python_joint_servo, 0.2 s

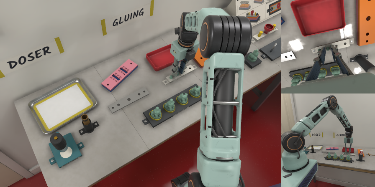R joints 33 47 1 85 0 48 -32, 514 -301 40, 1 1 -100, 1 -100 -1, 24. Torso joints 329. Base. Camera 37 204 906, 45 -29 -84, -52 -85 1
arm.servo_j([0.578, 0.812, 0.024, 1.485, -0.009, 0.842, -0.561])
arm.gripper.move(0.024)
torso.move(0.329)
base.move(0.000, 0.000, 0.000)

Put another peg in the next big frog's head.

arm.servo_j([0.577, 0.811, 0.024, 1.487, -0.009, 0.841, -0.559])
arm.gripper.move(0.007)
